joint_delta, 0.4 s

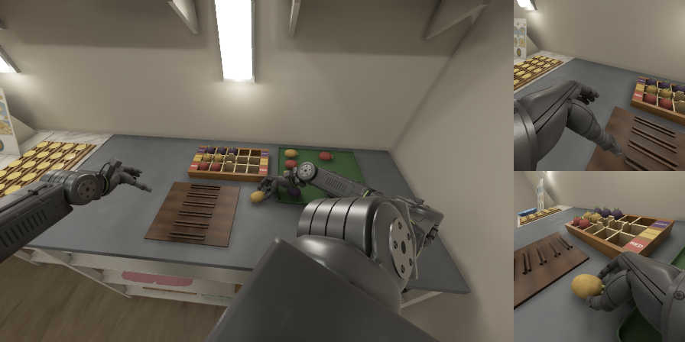R joints -41 47 29 96 105 -40 3, 357 -454 881, 26 71 -65, 88 -45 -14, 20, tips 12 16 104, 13 61 105, 6 37 59, -8 33 53, -18 33 48. L joints 91 -2 -111 57 97 -25 62, 614 -185 1032, -19 -58 -80, -97 22 7, 81, tips 13 10 103, 18 -89 104, 3 -90 105, -11 -90 102, -24 -88 86. Torso joints 799. Base. Head -54 45. Camera 101 -69 1472, 41 -57 -71, -81 -59 0

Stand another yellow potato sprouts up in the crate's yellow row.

R492503508510498501509485t501514497i501486497m500500495r500500497l500500497 B500500500
